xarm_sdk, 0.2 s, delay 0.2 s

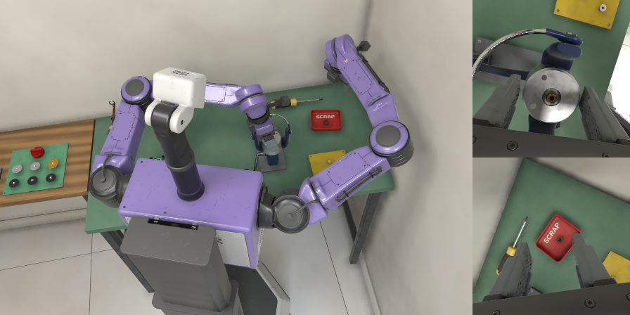R 599 -342 227, 35 -7 -93, -58 -80 -16, 50. L 390 -143 160, 9 -24 -97, -93 -36 0, 73. Base. Camera -450 -303 1281, 55 19 -82, 19 -98 -9
right.set_servo_cartesian([599.4, -341.9, 227.1, -170.1, -18.7, -39.3])
right.set_gripper_position(456)
left.set_servo_cartesian([390.5, -143.0, 159.8, -180.0, -14.8, -68.8])
left.set_gripper_position(661)
base.move(0.0, 0.0, 0.0)

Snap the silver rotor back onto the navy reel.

right.set_servo_cartesian([599.1, -341.6, 226.8, -170.1, -18.7, -39.3])
left.set_servo_cartesian([390.2, -142.0, 172.6, -180.5, -14.6, -68.7])
left.set_gripper_position(705)
base.move(-0.1, 0.0, 0.0)
